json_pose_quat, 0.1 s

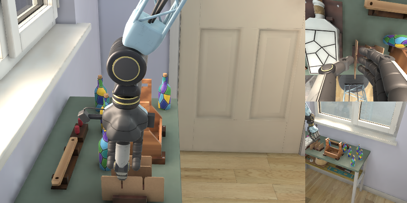R 716 83 110, 7 -9 -99, 3 -100 9, 12, tips 0 -19 176, 30 16 178, 0 16 178, -30 16 178. Base. Camera 605 906 670, 5 -90 -42, -100 -5 1
{"arm": {"position": [0.716, 0.083, 0.110], "rotation": [0.043, 0.998, 0.018, 0.034], "gripper": 0.012, "thumb": [0.000, -0.019, 0.176], "index": [0.030, 0.016, 0.178], "middle": [0.000, 0.016, 0.178], "ring": [-0.030, 0.016, 0.178]}, "base": [0.000, 0.000, 0.000]}

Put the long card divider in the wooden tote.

{"arm": {"position": [0.714, 0.081, 0.108], "thumb": [0.000, -0.019, 0.175], "index": [0.030, 0.017, 0.178], "middle": [0.000, 0.017, 0.178], "ring": [-0.030, 0.017, 0.178]}}
